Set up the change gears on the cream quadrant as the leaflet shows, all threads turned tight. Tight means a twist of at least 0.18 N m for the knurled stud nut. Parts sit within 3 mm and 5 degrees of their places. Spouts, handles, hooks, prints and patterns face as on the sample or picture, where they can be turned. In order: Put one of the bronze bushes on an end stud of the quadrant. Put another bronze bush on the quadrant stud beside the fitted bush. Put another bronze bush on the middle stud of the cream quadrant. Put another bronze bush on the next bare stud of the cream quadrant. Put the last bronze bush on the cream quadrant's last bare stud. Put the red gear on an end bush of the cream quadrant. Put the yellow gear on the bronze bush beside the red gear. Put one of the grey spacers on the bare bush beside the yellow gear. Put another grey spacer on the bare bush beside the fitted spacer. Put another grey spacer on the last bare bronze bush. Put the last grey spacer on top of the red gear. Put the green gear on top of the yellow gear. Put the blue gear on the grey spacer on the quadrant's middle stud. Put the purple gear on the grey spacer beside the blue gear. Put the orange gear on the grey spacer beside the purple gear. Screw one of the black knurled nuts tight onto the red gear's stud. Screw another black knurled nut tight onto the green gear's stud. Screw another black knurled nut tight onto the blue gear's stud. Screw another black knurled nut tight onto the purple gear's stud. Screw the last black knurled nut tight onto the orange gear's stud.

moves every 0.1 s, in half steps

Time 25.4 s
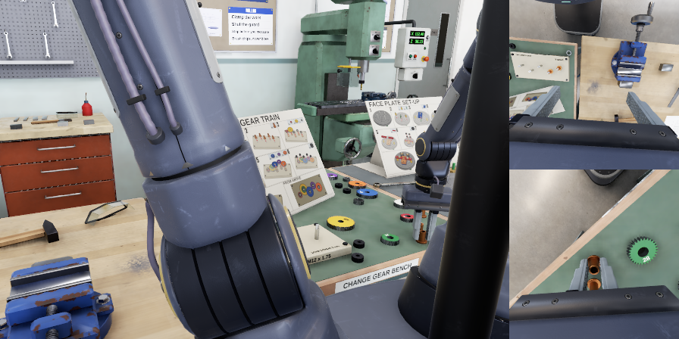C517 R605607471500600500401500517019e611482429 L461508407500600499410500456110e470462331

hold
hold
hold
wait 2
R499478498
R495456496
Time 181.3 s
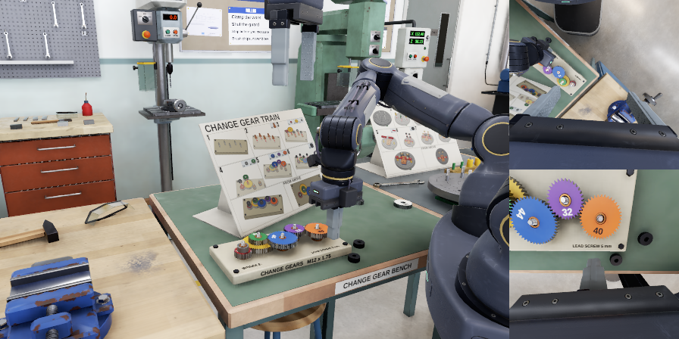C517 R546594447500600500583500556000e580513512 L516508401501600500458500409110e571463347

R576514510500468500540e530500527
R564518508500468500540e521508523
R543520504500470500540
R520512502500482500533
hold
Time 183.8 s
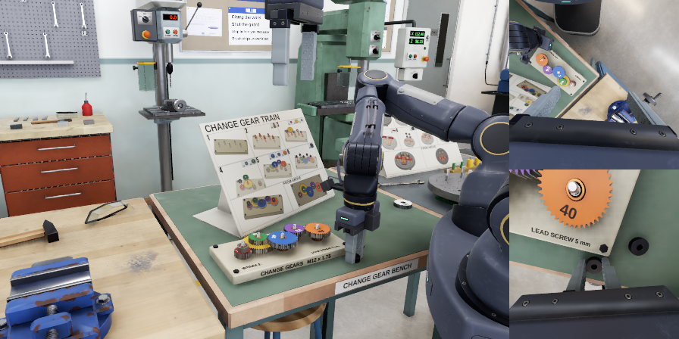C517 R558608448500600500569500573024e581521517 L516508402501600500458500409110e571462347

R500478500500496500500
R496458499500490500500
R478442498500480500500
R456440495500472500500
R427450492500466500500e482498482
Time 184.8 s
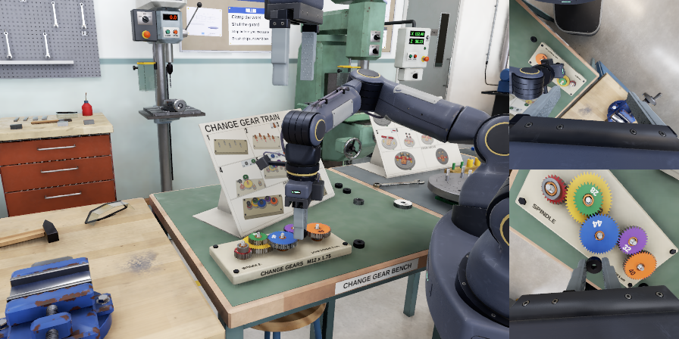C517 R526592444501600499530500595024e572520507 L516508401501600500458500409110e571462347

R397486489501466502500e455524447
R398486487499464502500e456526444
R403492489499464502500e457526440
R413498492501466502500e461524439
R437508494501466502500
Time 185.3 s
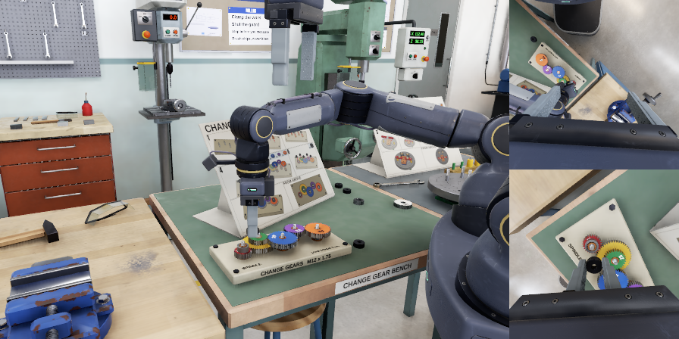C517 R499590441501600500497500600024e560526491 L516508401501600500458500409110e572462347

R464516496499468502500
R485512500499480502500
hold
R502498501
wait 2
R502502499
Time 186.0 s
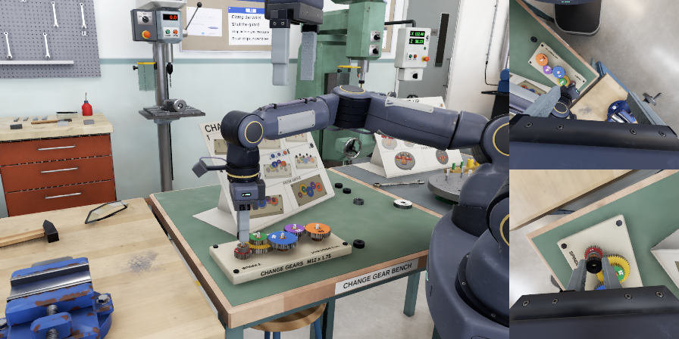C517 R495592441500600500485500599024e558528488 L516508401501600500458500409110e572462347

R502504499
R502508501
R502508501
R502510501
R502508501
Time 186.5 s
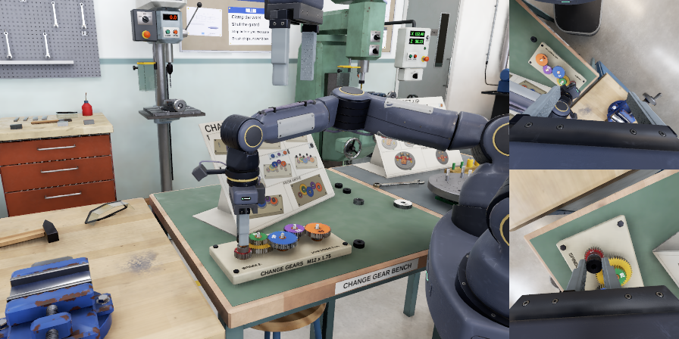C517 R495594441500600500485500599024e558529488 L516508401501600500458500409110e572462347

hold
hold
R502502501500530500500
R502502501500562500500
R502500501500590500500e501496498
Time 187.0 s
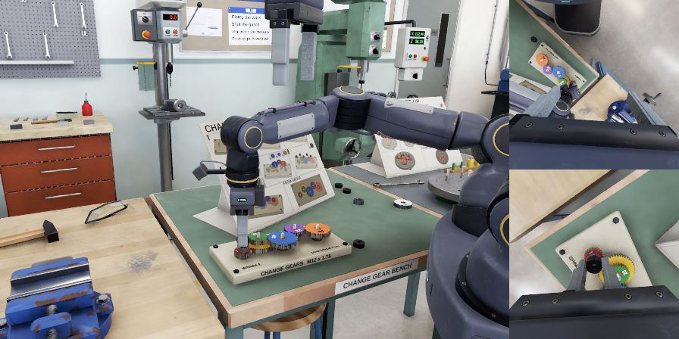C517 R495594441500600500498500600024e558528487 L516508401501600500458500409110e571462347

R502500501502608501500
R502500501502616501500e501498498
R502498499499614502500
R502498499499616502500
R502498499500616500500e500488494
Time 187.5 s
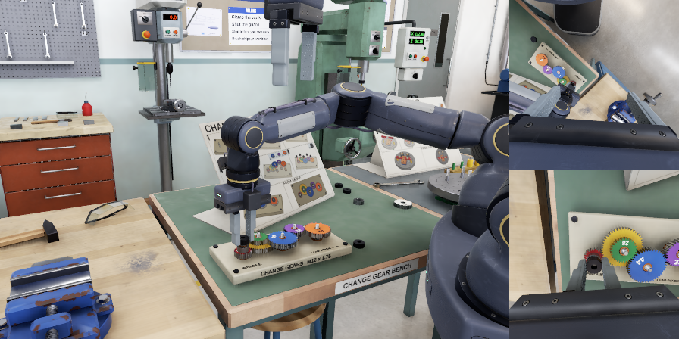C517 R495595441500600500582500558024e558526487 L516508402501600500458500409110e571463347

R502498499500616500500
R502498499500614500500e499494496
R502498499500614500500
R502498499500618500500
R502498499500616500500e500490494
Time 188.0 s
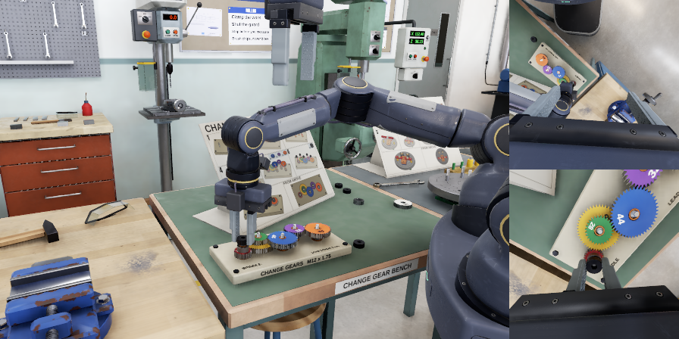C517 R496595441500600500586500449024e559523486 L516508401501600500458500409110e571462347

R501498498500616500500
R500498500500614500500
R500498500499616502500e500490494
R500498500499616502500
R500498500500614500500
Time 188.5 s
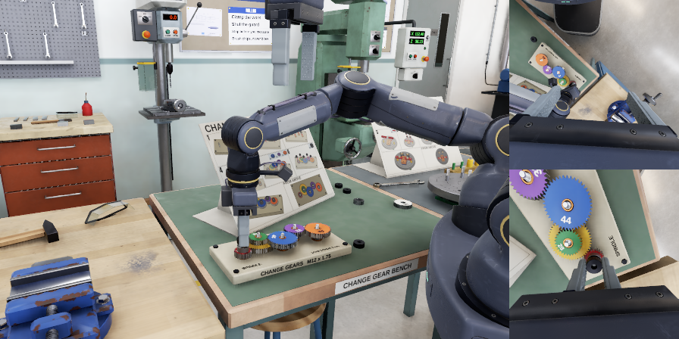C517 R496595441500600500500500400024e559520484 L516508401501600500458500409110e571463347

R500498500500616500500e500488492
R500498500501618502500
R500498500501616502500
R500498500500616500500e501488490
R502498501500614500500
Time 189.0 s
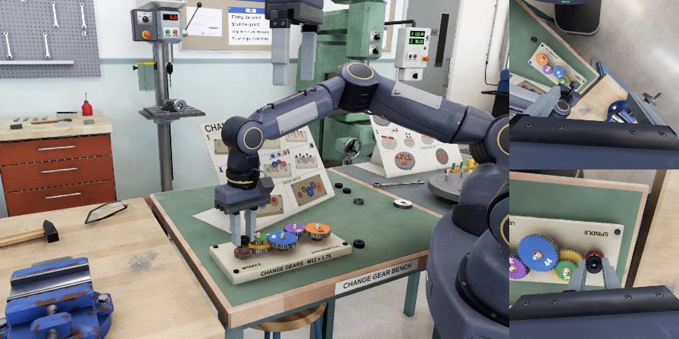C517 R496595441500600500414500450024e559516482 L516508401501600500458500409110e571462347

R502498501502616501500
R502498501502616501500e501488488
R502498501500612500510
R502498501500600500506
R502498501502580501509
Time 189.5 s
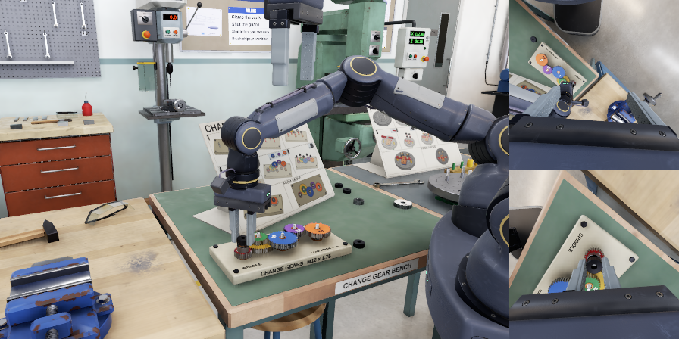C517 R495595441500600500411500546024e560512479 L516508401501600500458500409110e571463347

R502498501502546501500
R502498501499518502500
hold
R503498503500496500500
R502498501500472500500
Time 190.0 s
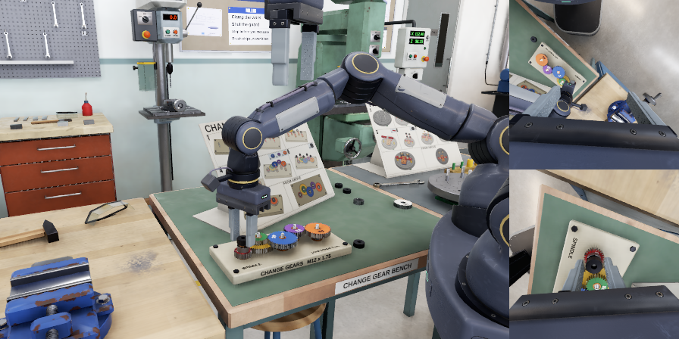C517 R495595441500600500422500563033e560510478 L516508401501600500458500409110e571463347

R502500501500446500500e497514510
R502500501500418500500
R504498501500400500500
R502498499500394500500e496520513
R502500501500390500500
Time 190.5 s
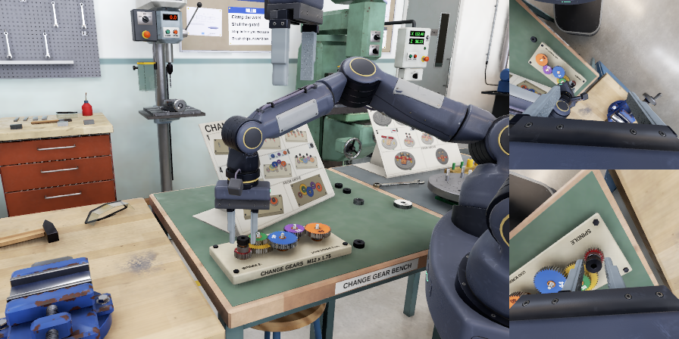C517 R495595441500600500400500494033e560514480 L516508401501600500458500409110e571462347

R504500501500390500500
R502498501500392500500e497518510
R502498499500390500500
R502498501500392500500
R502498501500390500500e498518508
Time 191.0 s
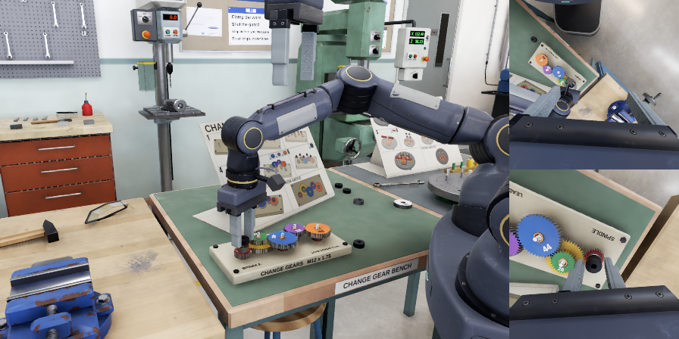C517 R495595441500600500450500413033e559517483 L516508401501600500458500409110e572462347

R504498501500388500500
R504500501500390500500
R502498501500392500500e496518505
R502498499500390500500
R502498501500390500500
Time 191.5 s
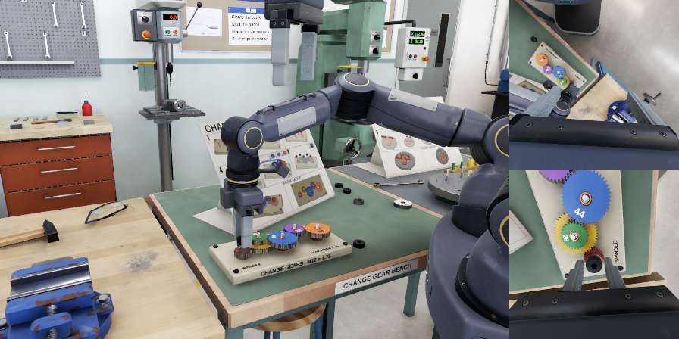C517 R495595441500600500546500411033e559522485 L516508401501600500458500409110e571463347

R502498501500390500500e498516506
R502500501500390500500
R504500501500390500500
R502498501500392500500e499514504
R502498501500390500500
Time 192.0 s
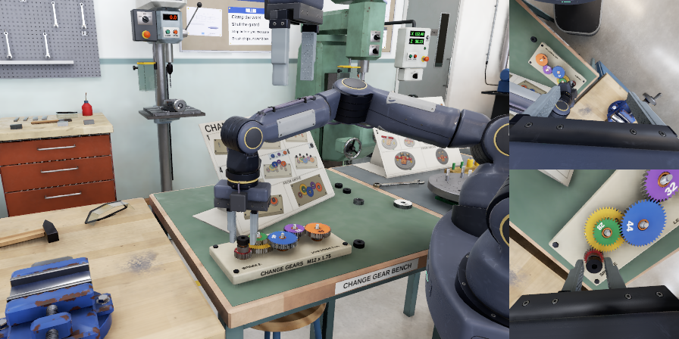C517 R496595441500600500599500490033e558525486 L516508401501600500458500409110e571462347

R502498501500388500500
R502498499500392500500e499512502
R502498499499390502500
R502500501500388500500
R501498502500390500500e501512504
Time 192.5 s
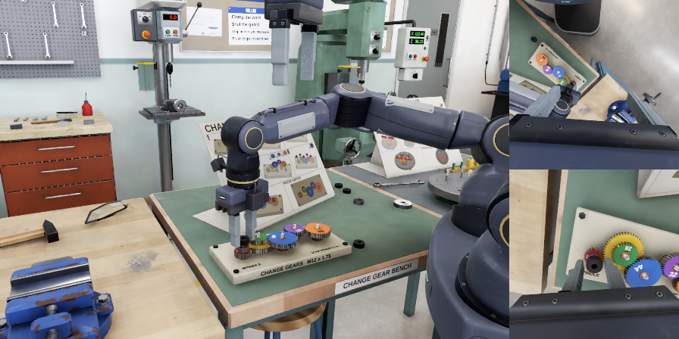C517 R495595441500600500562500578033e558527487 L516508401501600500458500409110e572463347

R502498501500390500500
R504500501500394500467
R502498499500406500500e499512502
R502498499500430500500
R502500501500458500500
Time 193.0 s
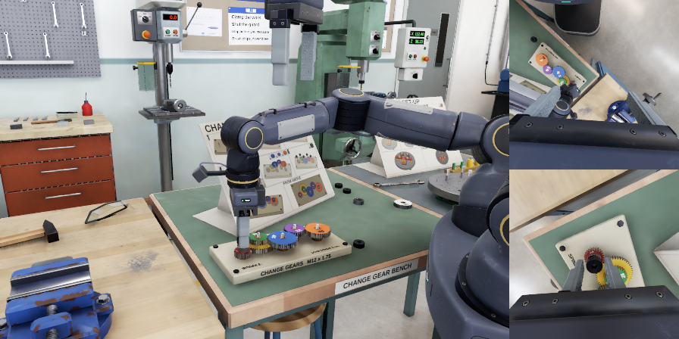C517 R495595441500600500481500598033e558530488 L516508401501600500458500409110e572462347

R502498501
hold
hold
hold
hold
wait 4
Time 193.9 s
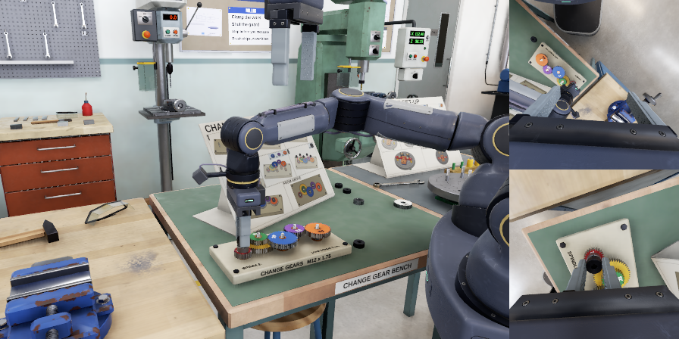C517 R495595441500600500474500597025e558530488 L516508401501600500458500409110e572462347

R504496501500526500500
R504496501500556500500
R504496499500582500500e502498501
R504496499499600502500
R504496499500608500500
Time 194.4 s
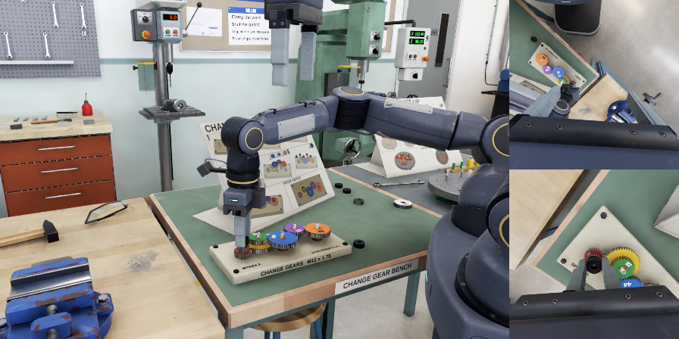C517 R495595441500600500537500593025e558529488 L516508401501600500458500409110e572463347

R504496499500610500500e499492496
R504496499500610500500
R502496499500610500500
R502496499500610500500e500490494
R502496499500610500500
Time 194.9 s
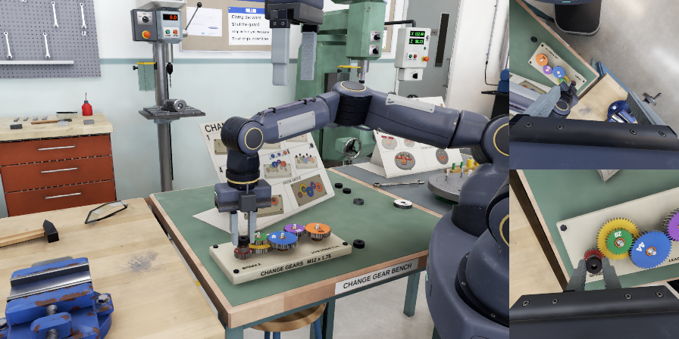C517 R496595441500600500598500519025e558526487 L516508401501600500458500409110e572462347

R502496499500610500500e501492496
R502496499500610500500
R502496499500610500500e501492496
R502496499500610500500
R502496499500612500500
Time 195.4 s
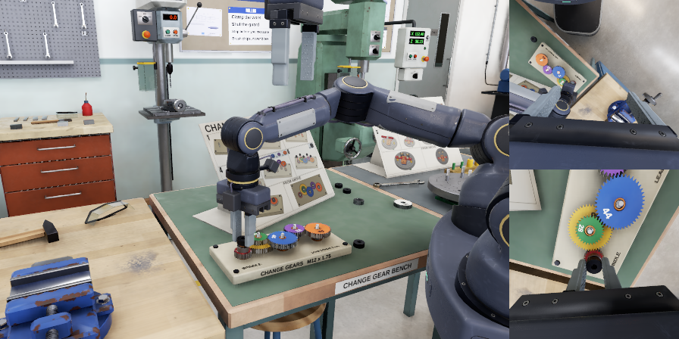C517 R496595441500600500577500436025e559523486 L516508401501600500458500409110e572463347

R502496501500612500500e500490494
R502496501502610501500
R502496501502610501500
R502496501500610500500e502488494
R502496501499610502500
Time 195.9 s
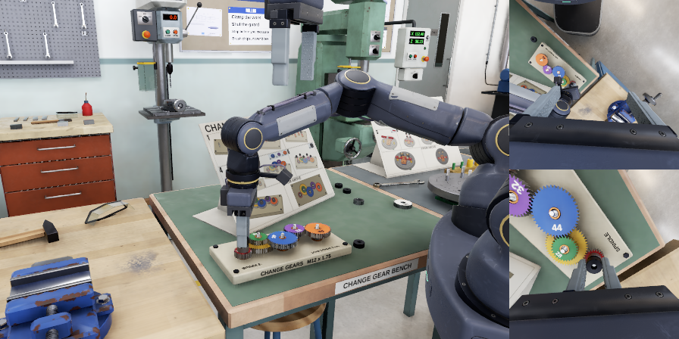C517 R496595441500600500478500403025e559519484 L516508401501600500458500409110e572463347

R502496501502610501500e500490492
R502496501500610500500
R502496501500610500500
R502496501500612500500e501486490
R502496501502612501500
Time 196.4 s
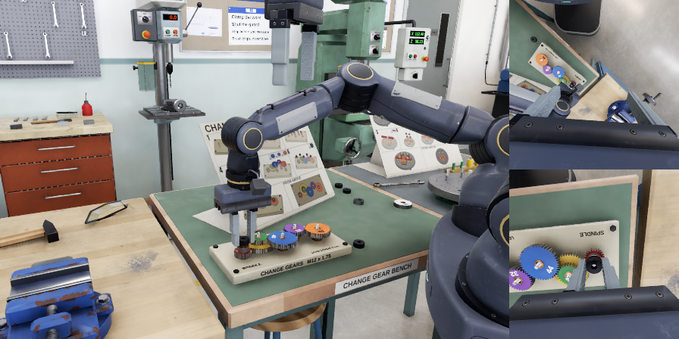C517 R496595441500600500406500466025e559516482 L516508401501600500458500409110e572462347

R502496501502612501500
R502496501500610500500e505486491
R502496501499608502510
R502496501500592500506
R502496501500572500509
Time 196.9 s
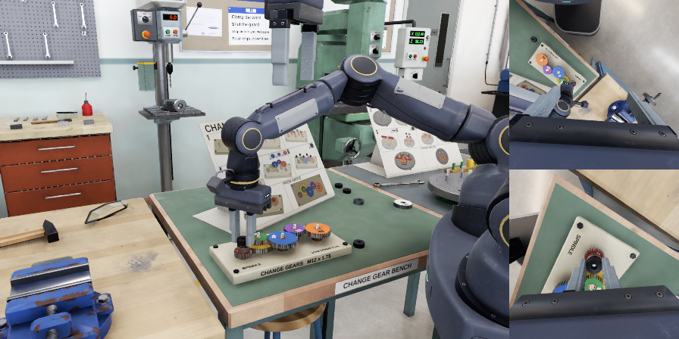C517 R496595441500600500412500548025e560512479 L516508401501600500458500409110e572463347

R502496501502540501500e501498498
hold
R504500501500502500500
R503500503500496500500
R504498501500474500500
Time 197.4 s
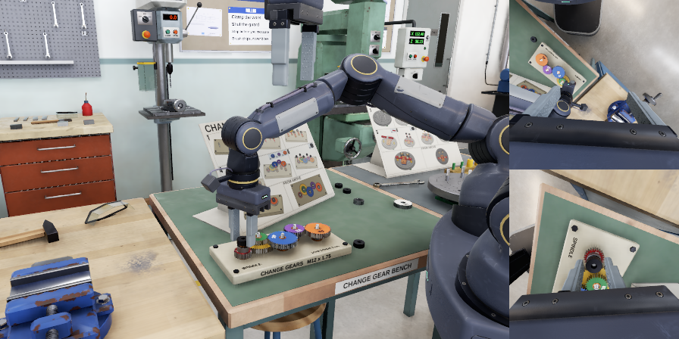C517 R495595441500600500421500561034e560511478 L516508401501600500458500409110e572462347

R502498501500446500500
R502500501500418500500
R502500501500400500500e498520514
R504498499500392500500
R504498499500390500500
